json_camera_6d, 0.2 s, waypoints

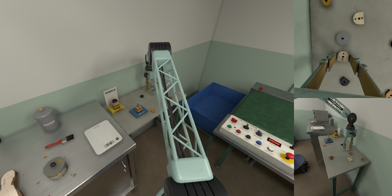R 27 -88 1367, 0 80 60, 59 49 -64, 62. Camera 779, 0 -80 -60
{"arm": {"position": [0.027, -0.088, 1.367], "rotation": [0.805, -0.356, 0.474, 0.593, 0.486, -0.642], "gripper": 0.062}}

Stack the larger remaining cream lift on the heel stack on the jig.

{"arm": {"position": [0.027, -0.087, 1.367], "rotation": [0.805, -0.356, 0.474, 0.593, 0.486, -0.642], "gripper": 0.040}}
